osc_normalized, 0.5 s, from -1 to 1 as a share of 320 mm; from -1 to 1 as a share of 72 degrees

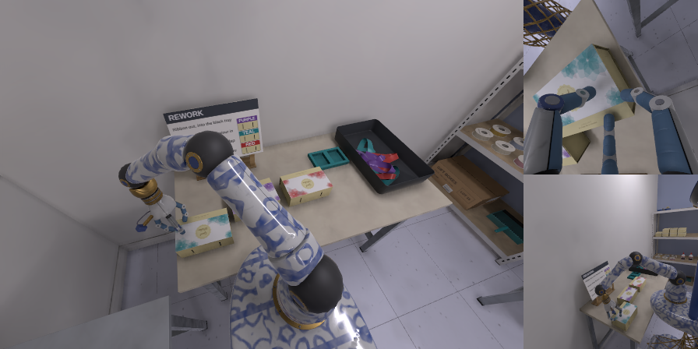R 393 335 85, -28 -20 -94, 85 40 -34, 43, tips 0 -33 146, 21 12 146, -28 13 144. Base. Camera 12 128 774, 60 -18 -78, -29 -96 0

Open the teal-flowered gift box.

[-0.002, 0.000, 0.000, 0.000, 0.000, 0.000, 0.63, 0.000, 0.000, 0.000, -0.023, -0.012, -0.012, 0.000, 0.000, 0.000, 0.000, 0.000, 0.000]
